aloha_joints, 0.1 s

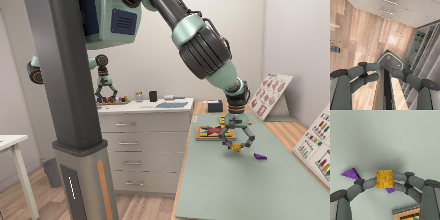R joints -23 39 93 38 -69 -94, 287 -447 41, 0 0 -100, -10 99 0, 31, tips 0 -26 130, 12 23 131, -12 23 131. L joints -24 39 134 36 -101 152, 287 315 211, 1 0 -100, 58 -81 1, 22, tips 0 20 130, 12 -19 131, -12 -19 130. Torso joints 919. Base. Camera -446 -623 390, 80 56 -24, 56 -83 -8
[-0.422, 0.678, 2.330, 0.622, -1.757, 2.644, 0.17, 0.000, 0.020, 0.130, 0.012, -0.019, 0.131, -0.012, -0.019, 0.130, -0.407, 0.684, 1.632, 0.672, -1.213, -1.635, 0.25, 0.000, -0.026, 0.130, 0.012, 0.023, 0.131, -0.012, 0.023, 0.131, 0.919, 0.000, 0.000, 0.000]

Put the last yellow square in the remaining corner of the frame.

[-0.421, 0.679, 2.329, 0.624, -1.756, 2.645, 0.17, 0.000, 0.020, 0.130, 0.012, -0.018, 0.131, -0.012, -0.018, 0.130, -0.316, 0.581, 1.644, 0.573, -1.319, -1.678, 0.13, 0.000, -0.020, 0.128, 0.012, 0.018, 0.130, -0.012, 0.018, 0.130, 0.919, 0.000, 0.000, 0.000]
